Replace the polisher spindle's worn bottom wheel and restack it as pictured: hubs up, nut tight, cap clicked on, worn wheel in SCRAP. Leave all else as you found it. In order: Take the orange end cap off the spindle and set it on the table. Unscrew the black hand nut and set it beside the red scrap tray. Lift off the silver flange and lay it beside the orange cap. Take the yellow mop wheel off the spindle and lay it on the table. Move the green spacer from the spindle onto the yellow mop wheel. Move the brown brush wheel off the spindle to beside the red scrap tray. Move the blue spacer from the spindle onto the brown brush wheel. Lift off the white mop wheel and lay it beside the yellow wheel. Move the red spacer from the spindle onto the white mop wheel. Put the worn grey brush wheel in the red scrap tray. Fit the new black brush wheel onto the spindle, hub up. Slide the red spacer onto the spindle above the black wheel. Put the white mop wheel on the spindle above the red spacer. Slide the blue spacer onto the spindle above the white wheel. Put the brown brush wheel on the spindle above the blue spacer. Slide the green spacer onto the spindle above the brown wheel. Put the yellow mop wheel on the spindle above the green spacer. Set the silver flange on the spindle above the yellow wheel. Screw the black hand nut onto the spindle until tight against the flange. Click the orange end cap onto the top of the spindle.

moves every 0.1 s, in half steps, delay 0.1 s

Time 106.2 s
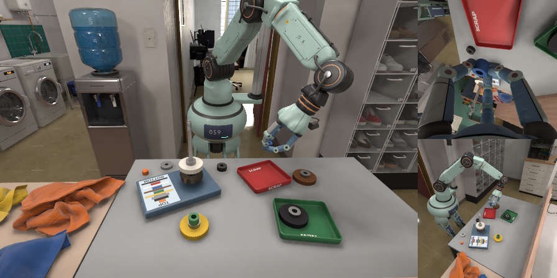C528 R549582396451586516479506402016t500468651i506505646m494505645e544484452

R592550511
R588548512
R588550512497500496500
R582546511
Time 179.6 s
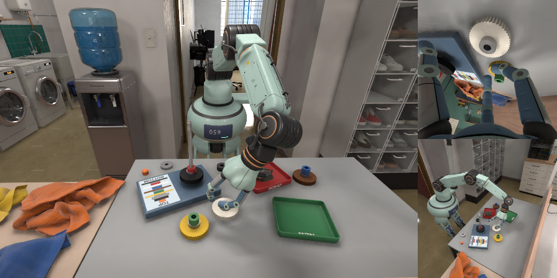C528 R508604359451586512478501402070t500402639i513508646m486508647e527516430

R510506482
R503504494498500500500
Rt500499499
Rt500498499
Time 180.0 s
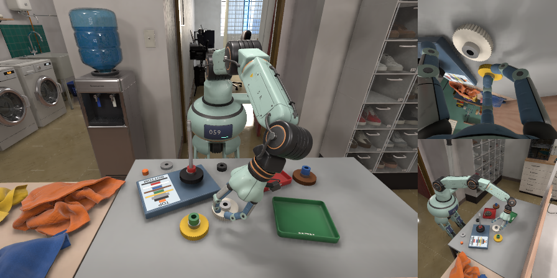C528 R510606356451587511478500402069t500404640i513508646m486508647e528520429

R500502500
R500518500
R500534500t500501501
R500538502
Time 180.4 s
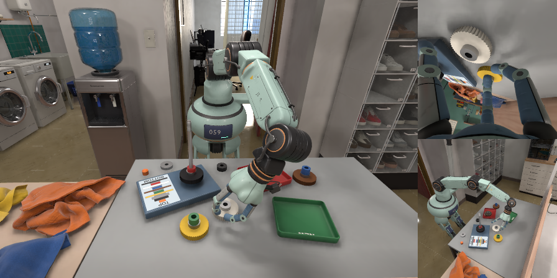C528 R510609356451587511478500402070t500402639i513508646m486508647e528521429

R501534504t500502501
R503520504
Rt500500499
R500502500t500498499i501499501
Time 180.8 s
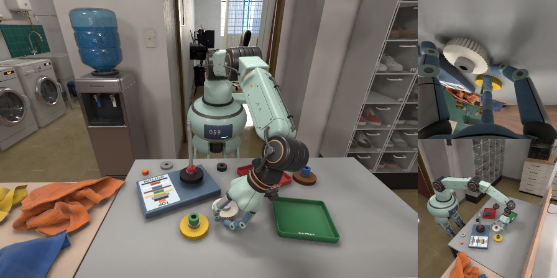C528 R510614356451587511478500402069t500404640i512508646m486508647e528525428

Ri502499502
Ri503498502
Rt500502501i505499503
Ri503500501m510494495
Rt500503502i489493494
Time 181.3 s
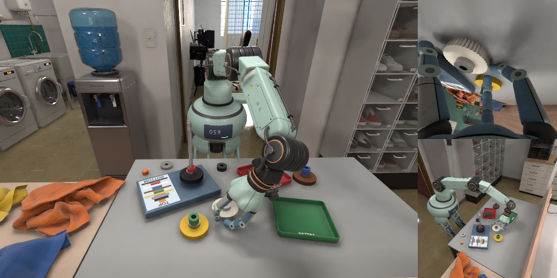C528 R510614356451587510478500402069t500403640i512507647m486508647e528525428

Rt500506503m510494495
Rt500505502m508496496
hold
Rt500506502
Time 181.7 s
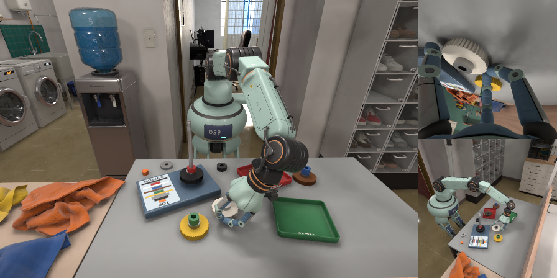C528 R510614356451587511478500402053t500409643i507502644m495501642e528525428

Rt500509503
Rt500510503
Rt500512503
Rt500515503
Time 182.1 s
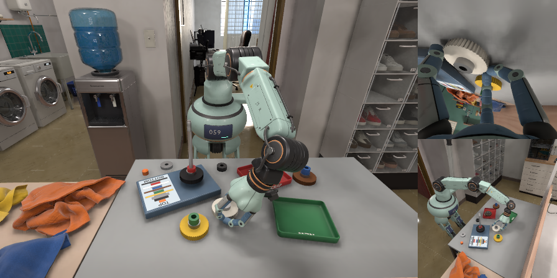C528 R510614356451587511478500402050t500414644i507503644m495502643e528525428

Rt500518504
Rt500523505
Rt500524505m507494496
R500488500t500524504m507490494
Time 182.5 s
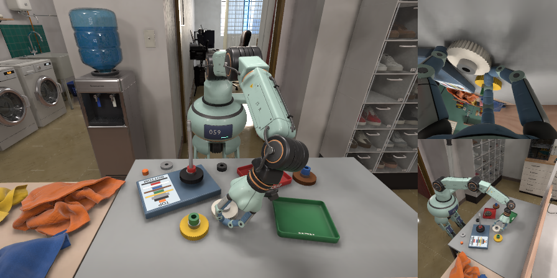C528 R510614356451587511478500402048t500420645i506507645m496506643e528525428

R500464500t500524504m506486493
R495434505t500524503m506486493
R486410516
R479396523m505488494
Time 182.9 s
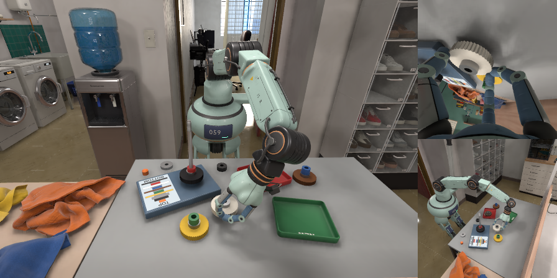C528 R510607357451587510479500402049t500424646i507510646m496508644e528519430

R474392528
R472394530
R470396530
R470396530
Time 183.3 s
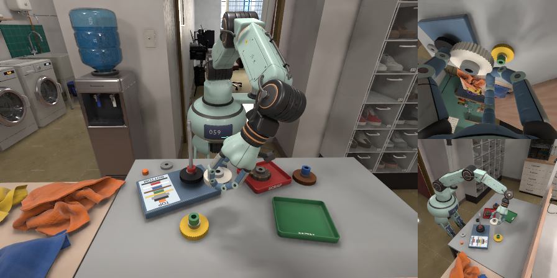C528 R505584362451587510479499402049t500425646i507511646m496509644e524499437

R472394530
R470396532
R465402535
R457412542
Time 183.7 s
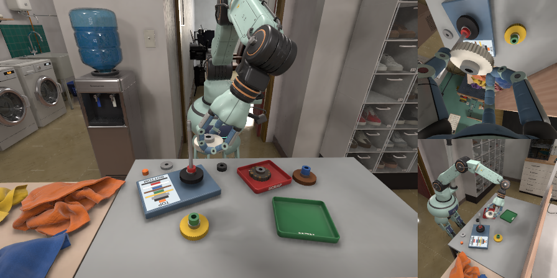C528 R498561369451587510479499402049t500425646i507511646m496509644e520483446

R451428551
R451458551
R459490542
R474508528
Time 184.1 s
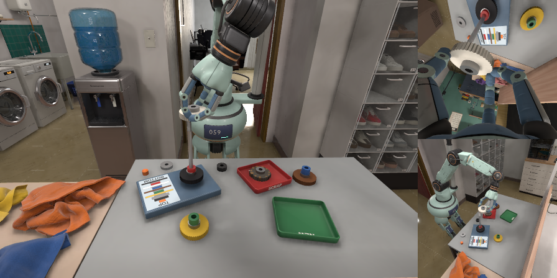C528 R488546379451587510479499402049t500425646i507511646m496509644e516471458

R489508512
hold
hold
R503512506498500500500
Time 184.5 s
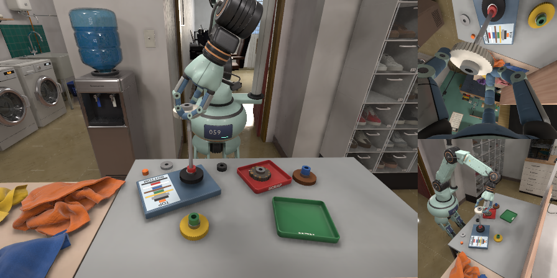C528 R485548383451587510479500402049t500425646i507511646m496509644e514469460

R504526512496500503500
R503528510496500503500
R503526506
R502530502
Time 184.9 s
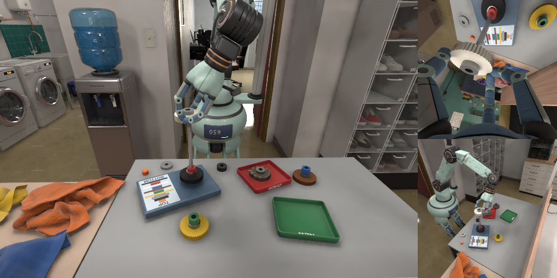C528 R485552385450586508478497402049t500425646i507511646m496509644e515468461

R502534500
R500536500
R500534500
R500520500
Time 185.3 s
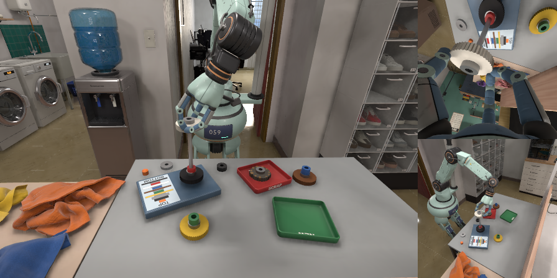C528 R486559385450586508479497402049t500425646i507511646m496509644e515470459

hold
hold
R500500500
R500504500
R500518500
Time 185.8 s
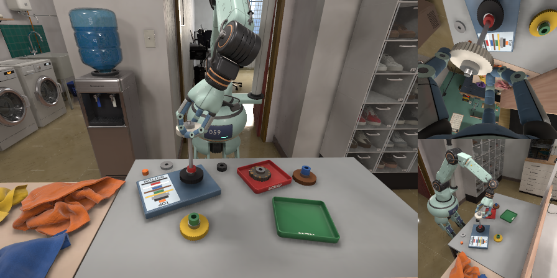C528 R486562385450586508479497402049t500425646i507511646m496509644e515471458

R500536500
R500558500
R500574500
R500586500
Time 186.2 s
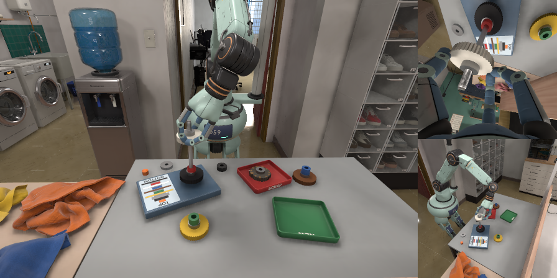C528 R485569385450586509478497402049t500425646i507511646m496509644e515473456

R502584500
R502570500
R500556500
R500538500
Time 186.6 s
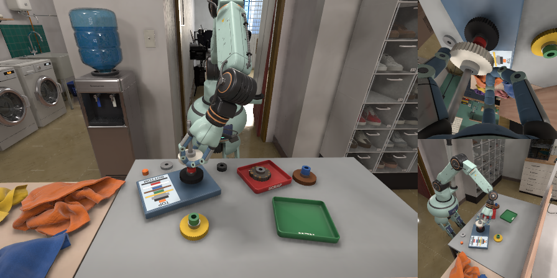C528 R486587385450586509478497402049t500425646i507511646m496509644e515480449

R500524500
R500510500
hold
hold
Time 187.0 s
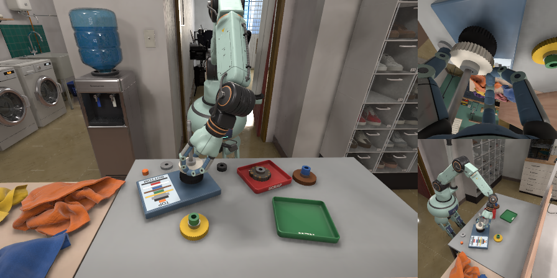C528 R485593385450586509478497402049t500425646i507511646m496509644e515483446

Rt500499501i505503500m495503500
Rt500496500
Rt500495500i505503500m495503500
Rt500493499i504502500m494503500
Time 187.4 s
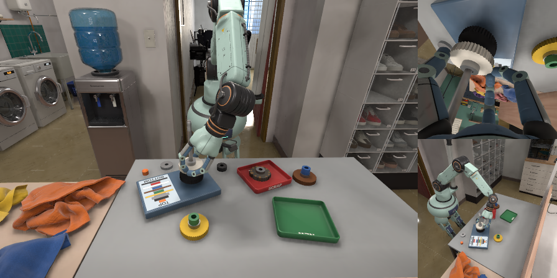C528 R485593385450586508479497402055t500423646i509513646m493511644e515483446

Rt500494499i501498501m496500501
Rt500494499i501495501m497497502
Rt500494498m498496502
Rt500494497i500496500
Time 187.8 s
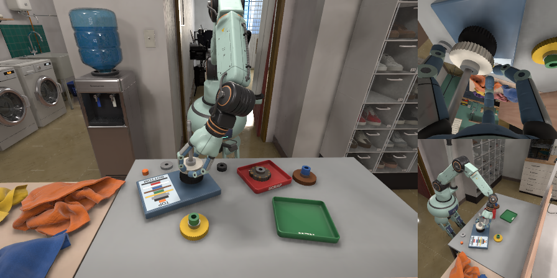C528 R485593385450586508479497402064t500413644i513511647m487511646e515483446

Rt500493497
hold
Rt500496498m500499500
Rt500496497i500498499
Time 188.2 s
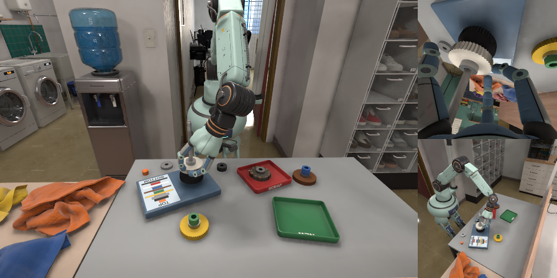C528 R486593385450586508479497402068t500406641i513509647m487509646e515483446

R502498500t500496497i500497499
R515488492t500498499i500496499
R534476485t500500501
R561478489t500500501i499499500
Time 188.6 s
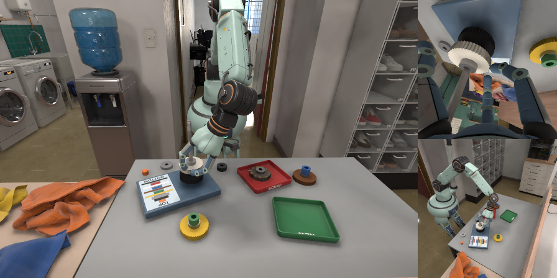C528 R488591384450586508479497402070t500402638i514506646m487508646e516483446

R585486498i500502501
R598500507502500500500t500501500
R603508514504500499500
R603514518504500499500
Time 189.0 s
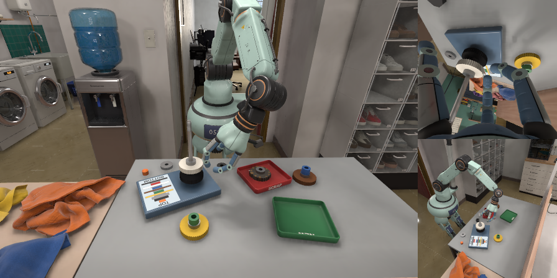C528 R509590384450586510479498402069t500403639i513507647m487508646e526484447

R605514518504500499500t500499499
R605514518504500499500t500498499
R603514518504500499500
R603514518504500499500
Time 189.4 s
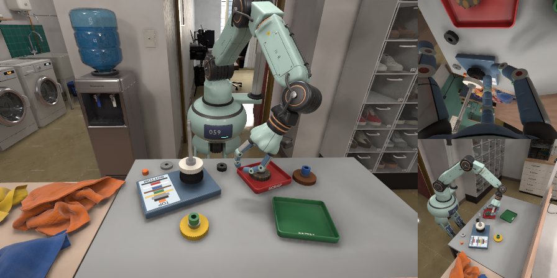C528 R529592387450586511479501402070t500401638i513507647m487508646e535487446

R606516520504502499500
R603514518504500499500
R605514518504500499500
R603514518504500499500
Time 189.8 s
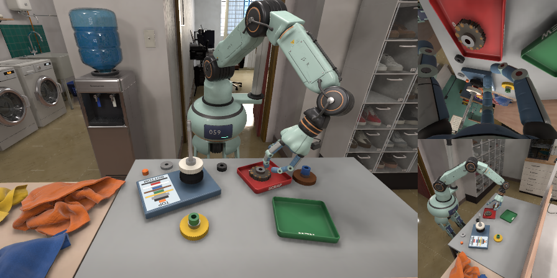C528 R552595391450585514479503402071t500401638i513507647m487508646e546493446

R603514518504500499500
R601514518
R595514517502500500500
R575510514502500500500
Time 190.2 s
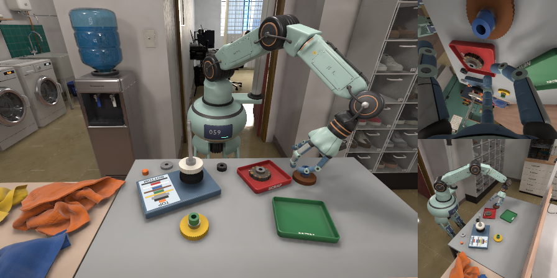C528 R575598395449585516479505402071t500401638i513507647m487508646e559503447

R552508509502500500500
R527504504
hold
hold
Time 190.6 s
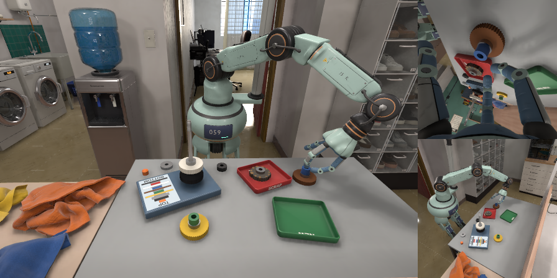C528 R584600397449585517479506403071t500401638i513507647m487508646e565511448

hold
R500518502
R503536506
R503540508
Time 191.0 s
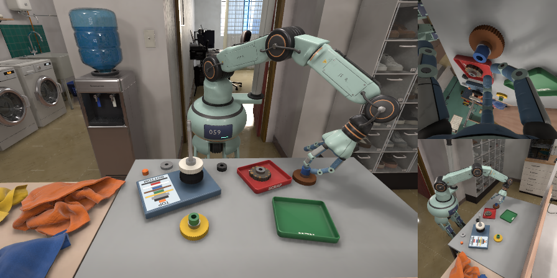C528 R584602397449585517478507403071t500401638i513507647m487508646e566511448

R501534508
R501520506
hold
hold
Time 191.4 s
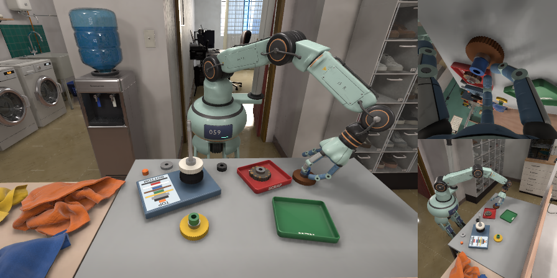C528 R585608399449585517478506403071t500401638i513507647m487508646e567514447

hold
Rt500507504i495497499m503498500
Rt500509505
Rt500514507i495497499m504497500
Rt500514506i494497498m505497499
Rt500514506m505497499
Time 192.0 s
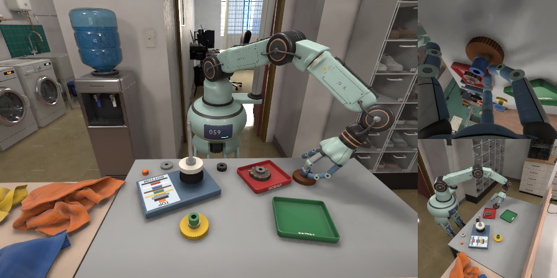C528 R585608399449585517479506403056t500413645i508504646m490506646e567514447

Rt500515505m505497498
Rt500515504
Rt500515503
Rt500515502
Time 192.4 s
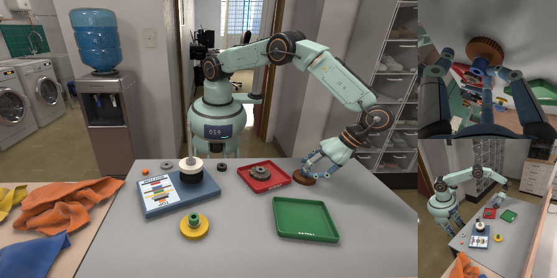C528 R585608399449585517479506403039t500432651i506503645m493503646e567514447

Rt500515502
Rt500515501
Rt500515500
Rt500515499
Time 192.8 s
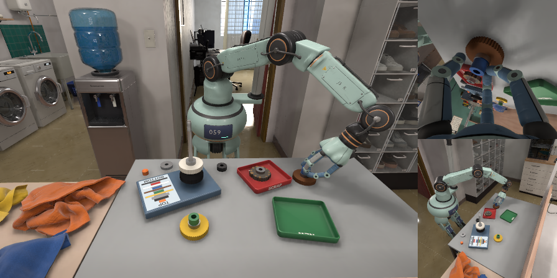C528 R585608399449585517479506403028t500449653i506503645m493503646e567514447

Rt500515498
Rt500515498
Rt500515497
Rt500515496
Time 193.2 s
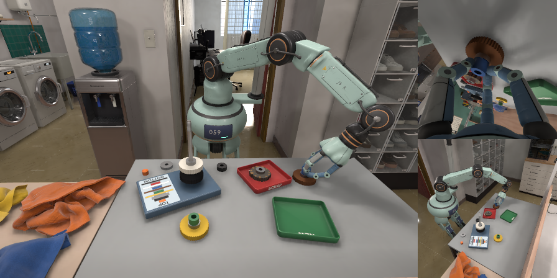C528 R585608399449585517479506403017t500466652i506503645m493504646e567514447

Rt500515496i496496497
Rt500515495i495493496m505493496
Rt500516495i495491496m504491496
Rm505490496
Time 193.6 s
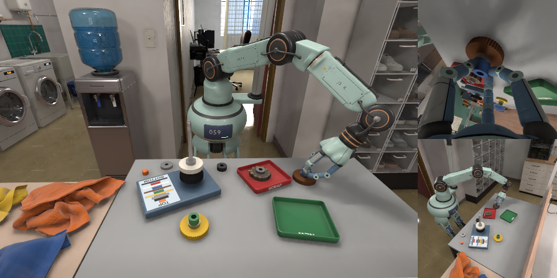C528 R585608399449585517479506403017t500470651i506506646m493507646e567514447

R500496500i497493496
R498476500i497493497m504492496
R494452499
R471440496
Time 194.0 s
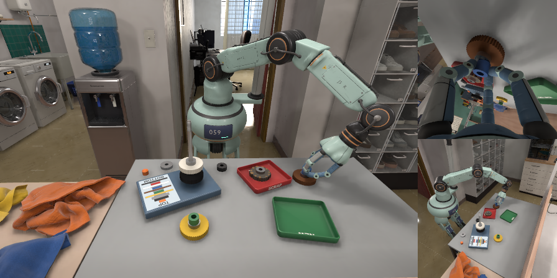C528 R584604399449585517479506403016t500470651i506506645m493507646e566511448

R443438494
R420442493
R406446491
R402448489
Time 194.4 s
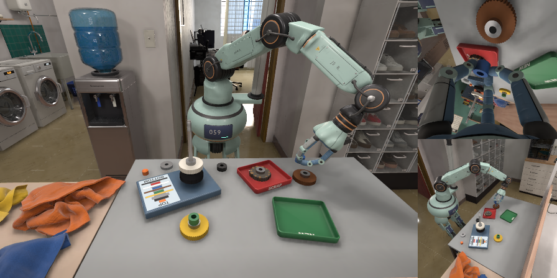C528 R574593398450585516479506403016t500470651i506506645m493507646e558499449

R402448489
R402448489
R402448489
R402450489
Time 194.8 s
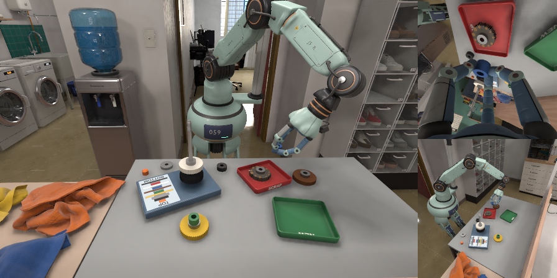C528 R552582395450585517479506403016t500470651i506506645m493507646e545486451

R402448489
R402448489
R402450491
R402450491
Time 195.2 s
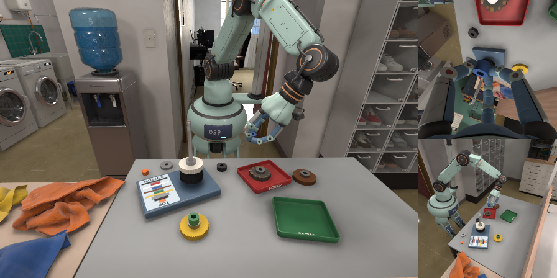C528 R530570393450585517479507403016t500470651i506506645m493507646e534477455

R402448489
R404448489
R404450489
R404450489
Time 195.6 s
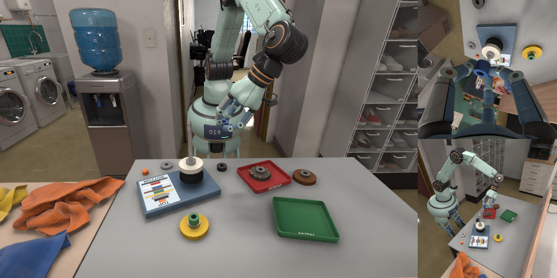C528 R509559391450585517479507403016t500470651i506506645m493507646e524471459

R410454490
R428462492
R449474495
R475486497
